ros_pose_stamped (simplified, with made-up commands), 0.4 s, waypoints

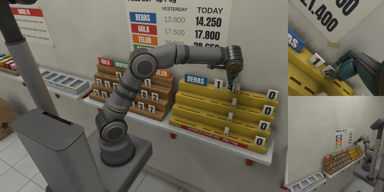R 494 -334 1079, 10 -1 -99, 99 -7 10, 6, tips 12 26 104, 13 52 105, 5 37 61. Base. Camera -345 -439 1585, 68 46 -57, 51 -86 -9
pose: {position: {x: 0.4939, y: -0.3341, z: 1.0790}, orientation: {x: 0.731, y: 0.680, z: 0.035, w: 0.036}}
gripper: {position: 0.0058}
thumb: {thumb_x: 0.0122, thumb_y: 0.0263, thumb_z: 0.1043}
index: {index_x: 0.0129, index_y: 0.0523, index_z: 0.1048}
middle: {middle_x: 0.0053, middle_y: 0.0371, middle_z: 0.0614}
base: {forward: 0.0000, left: 0.0000, turn_left: 0.000}

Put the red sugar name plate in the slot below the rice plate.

pose: {position: {x: 0.4704, y: -0.3151, z: 1.1165}, orientation: {x: 0.731, y: 0.680, z: 0.035, w: 0.036}}
gripper: {position: 0.0060}
thumb: {thumb_x: 0.0123, thumb_y: 0.0258, thumb_z: 0.1043}
index: {index_x: 0.0126, index_y: 0.0528, index_z: 0.1048}
middle: {middle_x: 0.0052, middle_y: 0.0370, middle_z: 0.0612}
base: {forward: 0.0001, left: 0.0000, turn_left: 0.000}
